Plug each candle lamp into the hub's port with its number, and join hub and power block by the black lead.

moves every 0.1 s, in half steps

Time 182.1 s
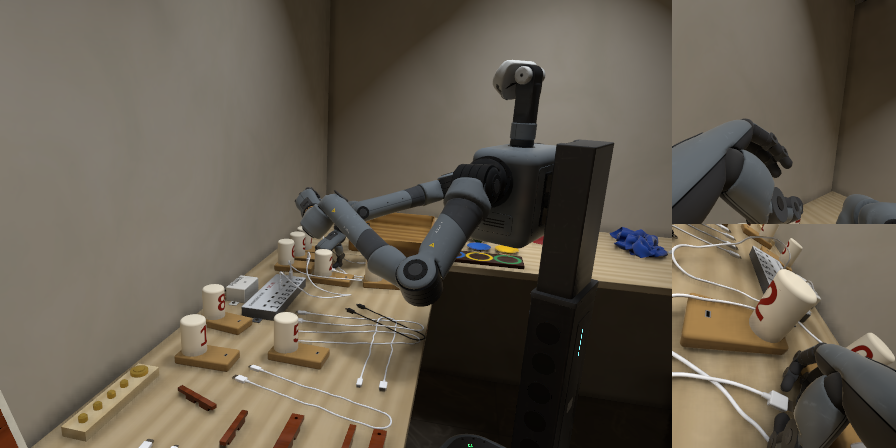C515 R501656658500600500417500444012t517526607i526566608m506544575r487540567e605584684 L492590629531537588568556452034t517478623i526428625m506428625r487460566e552604511

R500506500i500496500
Ri500496500
Ri500496501
Rt500502501i500496501
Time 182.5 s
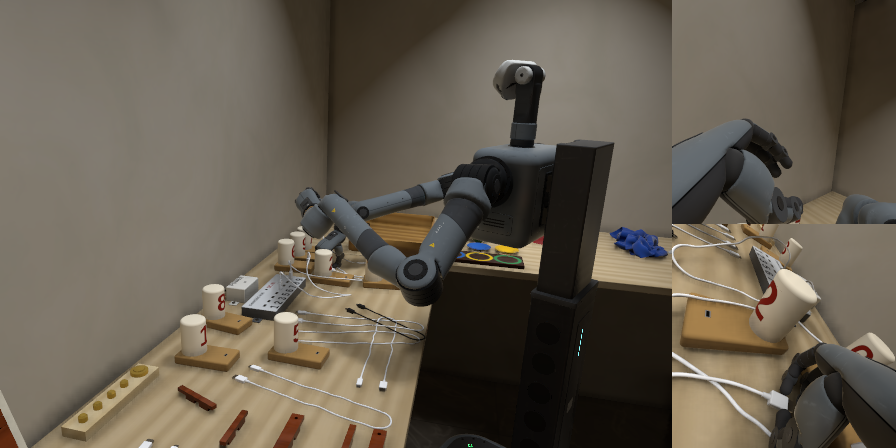C515 R501656658500600500417500444006t517530607i525561608m506544575r487540567e605584684 L492590629531537588568556452034t517478623i526428625m506428625r487460566e552604511

Rt500502501i500496501
Rt500503500i500495500
Rt500501499i500498499
Rt501506498i500494497m500500498r500500498
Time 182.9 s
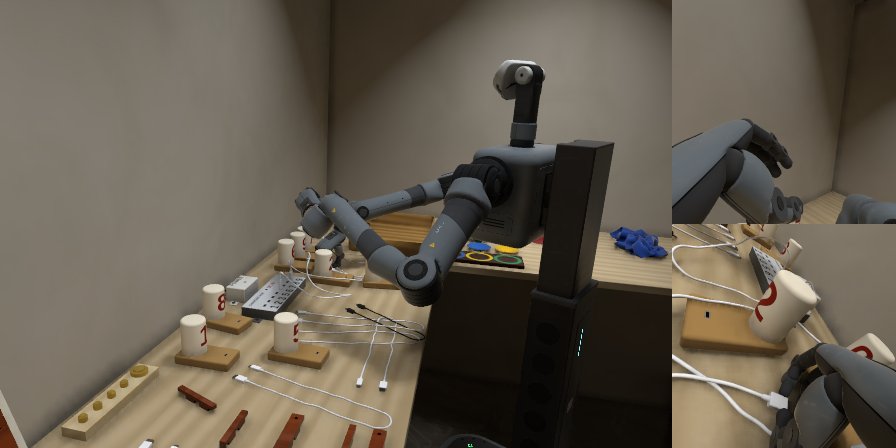C515 R501656658500600500417500444004t517530607i525559609m506544575r487540567e605584684 L492590629531537588568556452034t517478623i526428625m506428625r487460566e552604511

Rt501510496i499490495m500500497r500500497
Rt501511496i499490495m500500497r500500497
Rm500500497r500500497
Ri499490495m500500497r500500497
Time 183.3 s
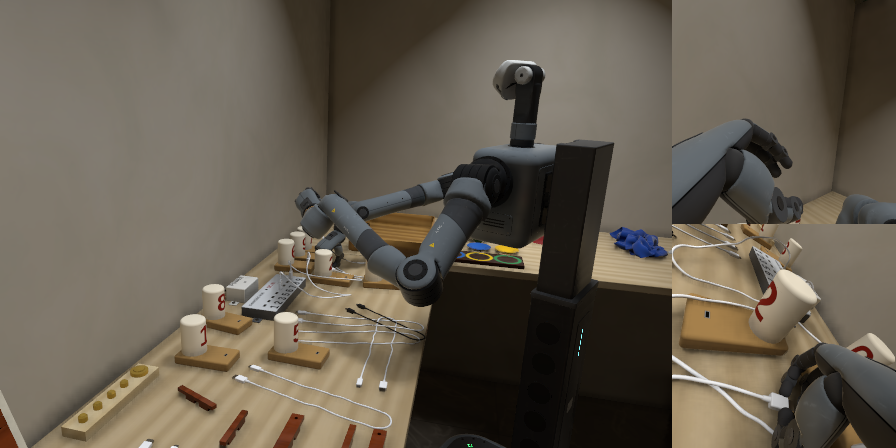C515 R501656658500600500417500444002t516532606i525558609m506544571r487540563e605584684 L492590629531537588568556452034t517478623i526428625m506428625r487460566e552604511

Rm500500497r500500497
Rm500500497r500500497
hold
Rm500500497r500501497
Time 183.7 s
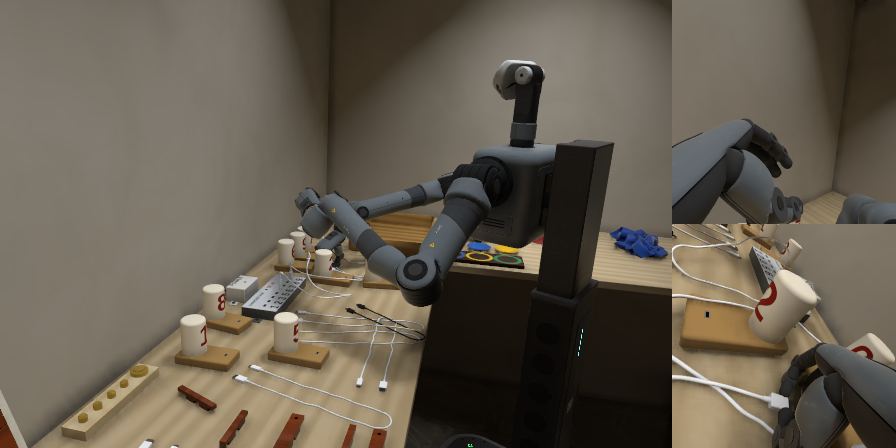C515 R501656658500600500417500444002t516532606i525558609m506544567r487540559e605584684 L492590629531537588568556452034t517478623i526428625m506428625r487460566e552604511

hold
R503502503
R502490502m500501498r500501499
R500474502
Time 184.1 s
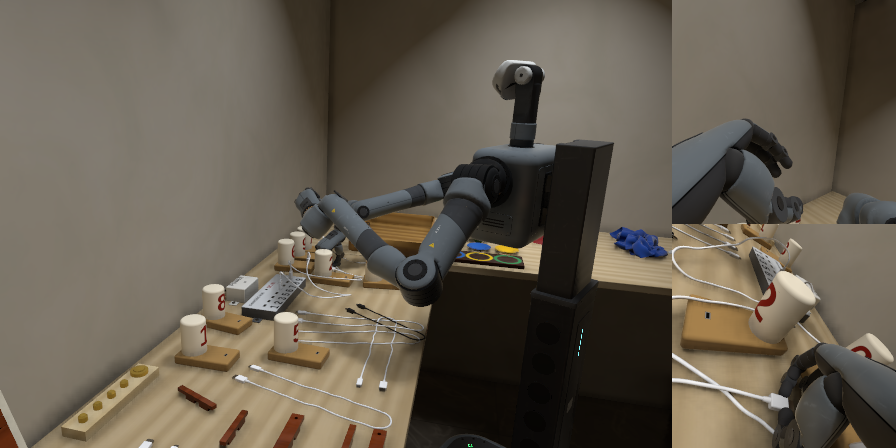C515 R501654658500600500417500444002t516532607i525558609m506544564r487542557e606584685 L492590630531537588568556452034t517478623i526428625m506428625r487460566e552604511

R500452500
R502438500t503510496i499489494r500501499
R504436501497508507500
R510444506493518514500
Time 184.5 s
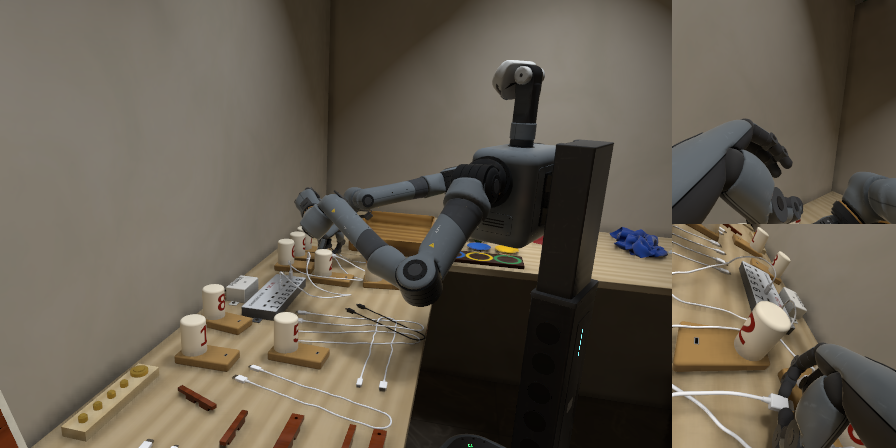C515 R502642658497600499415497448002t516532607i525558609m506545564r486543556e608579690 L492590629531537588568556452034t517478623i526428625m506428625r487460566e552604511

R519452510488526519500
R523456513485530524500
R528460514484534528500
R532464513482538531500
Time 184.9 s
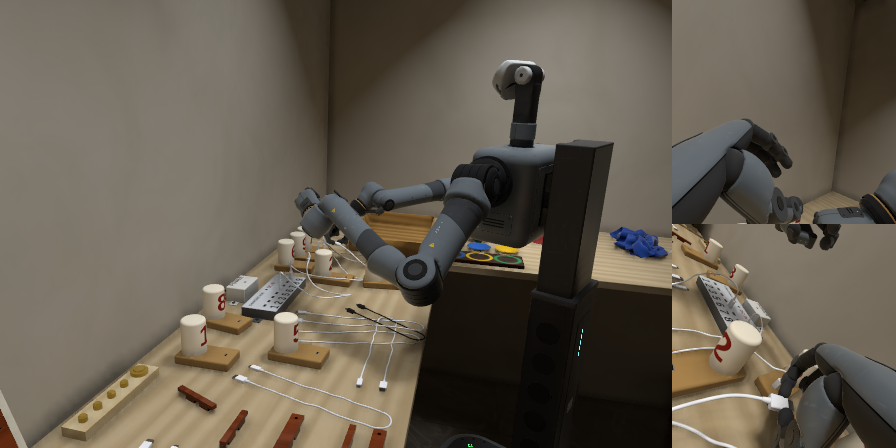C515 R506632661477597492407476471002t516532607i525558609m506545564r486543556e623584698 L492590630531537588568556452034t517478623i526428625m506428625r487460566e552604511

R531470511483540533500
R534474513483542533500 L502500502
R534476515481542533500 L513502513
R533478517481542533500 L524504525
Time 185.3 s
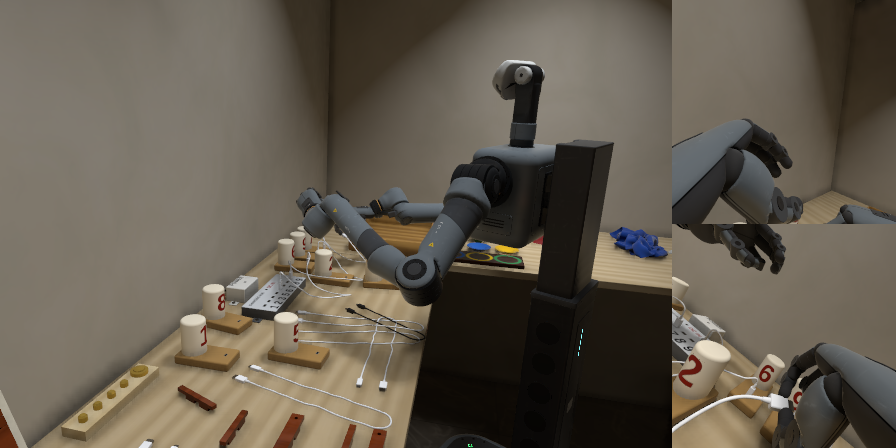C515 R512625665452587490413452505002t516532607i525558609m506545564r486543556e641604692 L494590632531537588568556452034t517478623i526428625m506428625r487460566e551604511

R532480515483542533500 L535504535
R532480515485542532500 L540504542e480474492
R530482514485540532500 L543506548e469460490
R527484512484538530500e530558366 L543506548e469466497
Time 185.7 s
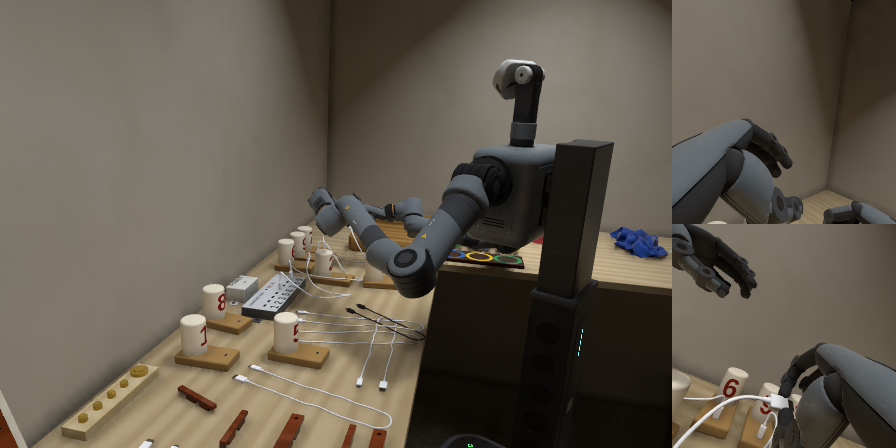C515 R518619669431572498432436536002t516532607i525558609m506545564r486543556e653624668 L503592641531537588568556452034t517478623i526428625m506428625r487460566e547599510

R528484514484538528500e522542376 L548506549e497520521
R528482516484538528500e515528376 L553504554e533578554
R531480518484538528500e511516383 L554506558
R533478517486536528500e509506410 L554506560
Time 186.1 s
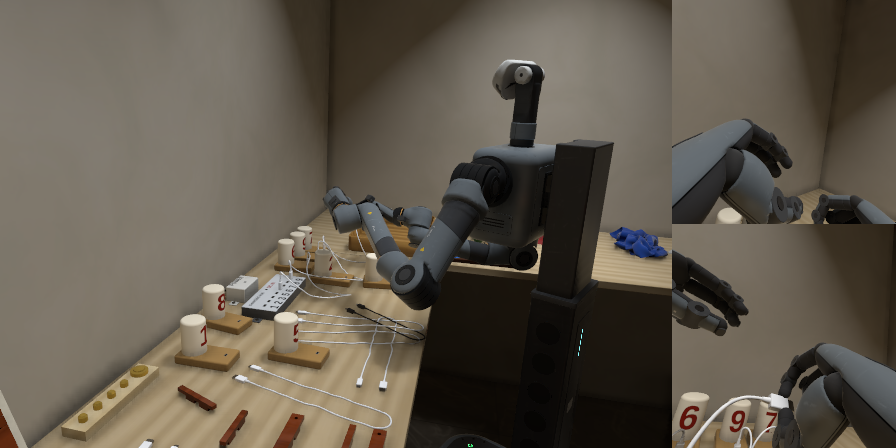C515 R524614673419557512460430560002t516532607i525558609m506545564r486543556e657630644 L514593653532537587568556452034t517478623i526428625m506428625r487460566e551610519

R530480516487532523500e511502446 L552512560
R529478518488528521500e512500481 L546520557500498500500
R522480516491520516500e510500500 L538530549
R512490506e505500503 L527536539
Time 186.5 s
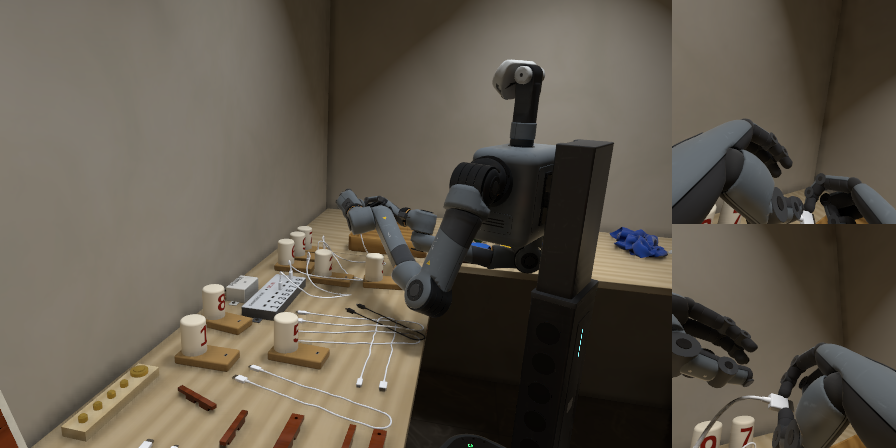C515 R530609677415547524481431570002t516532607i525558609m506545564r486543556e659630637 L523598665531537588568556452034t517478623i526428625m506428625r487460566e562623534

R502498500498502502500e500500502 L514540528
L507538521
L505528513
hold
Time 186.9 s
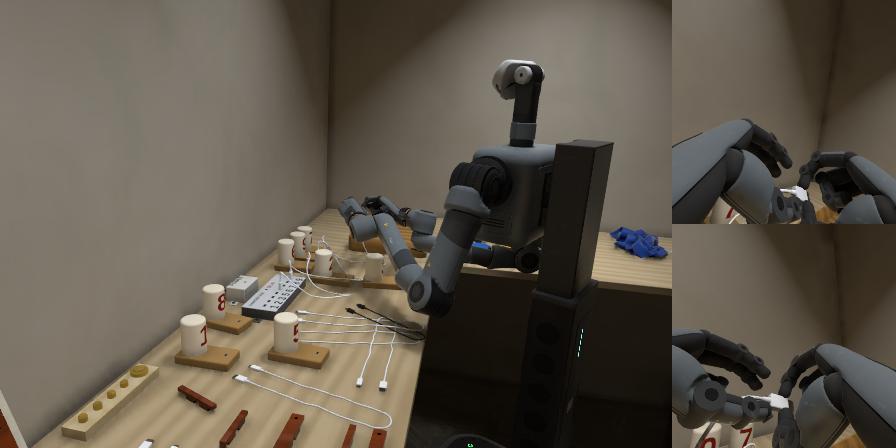C515 R530609677415546524482431570002t516532607i525558609m506545564r486543556e659630637 L525605669531537588568556453034t517478623i526428625m506428625r487460566e564624537

hold
L500500498
hold
L500500502499496494500t500499500i500501500m500501500
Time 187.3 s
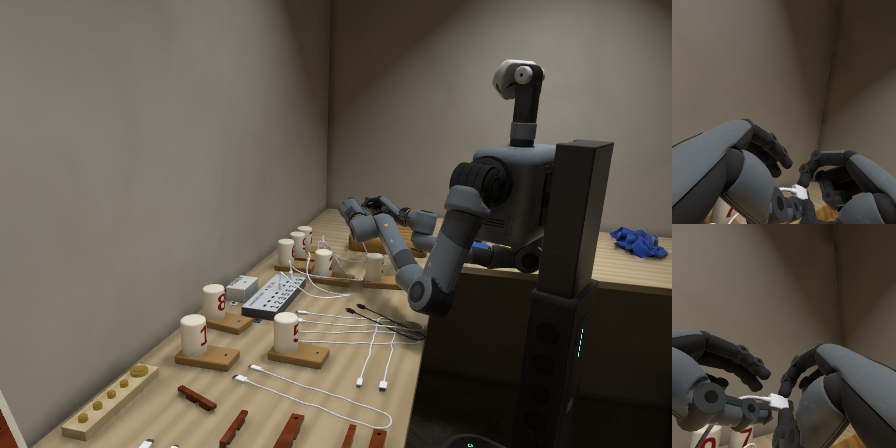C515 R530609677415546524482431570002t516532607i525558609m506545564r486543556e659630637 L525605668531537588568556453034t517478623i526428625m506428625r487460566e564624537

L503500503496490482500t501492499i500503500m500504499r500500499
L507500503492486471500t500498500i500502500m500502500r500500501
L507500503490482463500t500495499i500502499m500503499r500500501e584524557
L505500503487478460500t501485496i499508498m500508497r500500498e573514553
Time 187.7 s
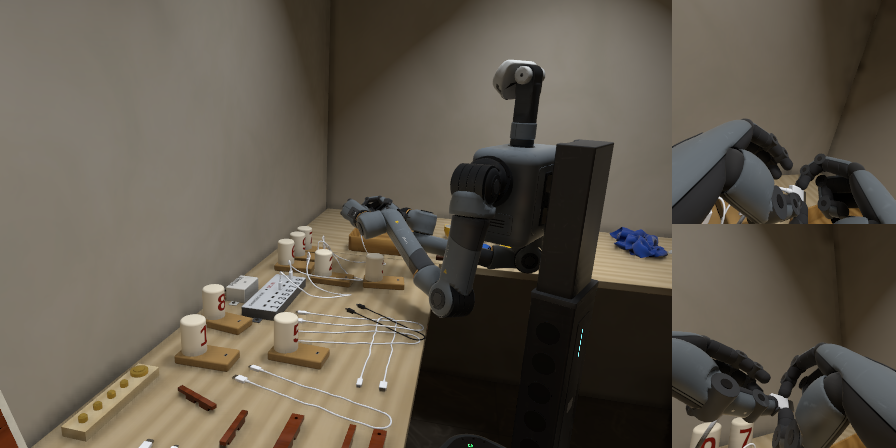C515 R530609677415546524482431570002t516532607i525558609m506545564r486543556e659630637 L526605669529535589584535459025t517473623i526431624m506432624r487460567e579630546

L505500503486474456500t500499500i500501500m500501500r500500499e560506550
L505500503488476457500t501491498i500505499m500505499r500500498e542502542
L503500505489478461500t499508502i500497501m500497502r500500501e519500531
L504500507491482469500i500498501e503500522
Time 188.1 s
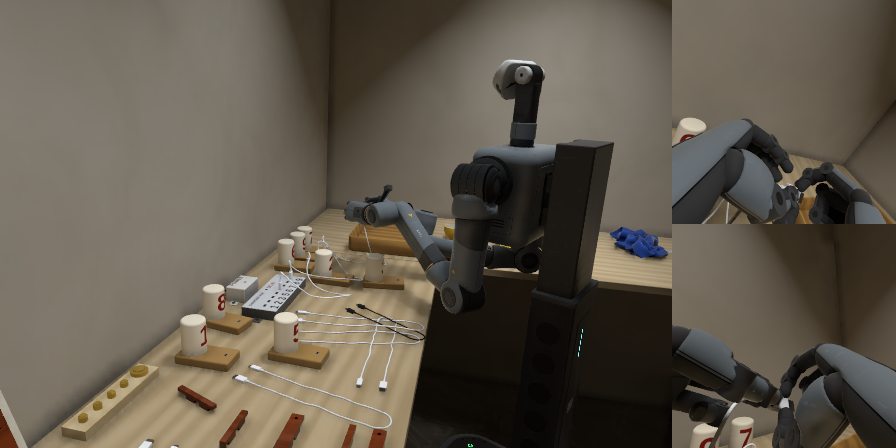C515 R530609677415546524482431570002t516532607i525558609m506545564r486543556e659630637 L527605670524536590596504473018t517469622i525434624m506435624r487460566e588630555

L504502509493488479500e500500518
L504504509497494486500t500498501i500503501m500504501r500500501e501500514
L503502505499498494500i500504500m500505500
L500500502t500495500i499506500m500506500
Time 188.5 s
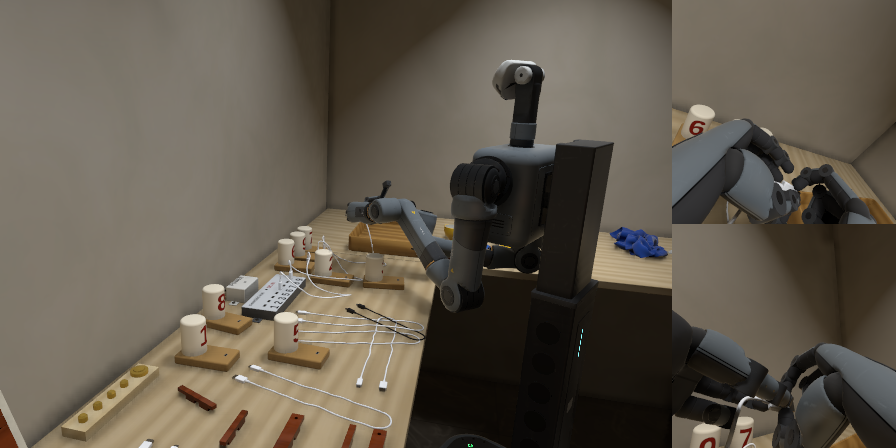C515 R530609677415546524482431570002t516532607i525558609m506545564r486543556e659630637 L528606672523536590597495477017t517470624i525435625m506437625r487460567e589630558

Lt500495500i499506500m500506500
Lt500495500i499505500m500505500
Lt500496500i499506500m500506500
Lt500495500i499506500m500506500
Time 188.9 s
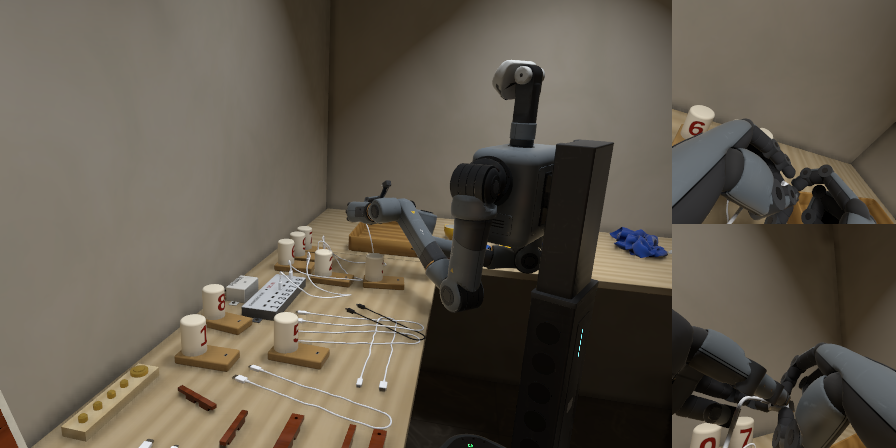C515 R530609677415546524482431570002t516532607i525558609m506545564r486543556e659630637 L528606672523536590597495477006t517466624i524442625m506444625r487460567e588630558

Lt500501500i499506500m500506500
Lt500501500i499507500m500506500
Li499507499m500501499
Lt500492498i500504498m500504497
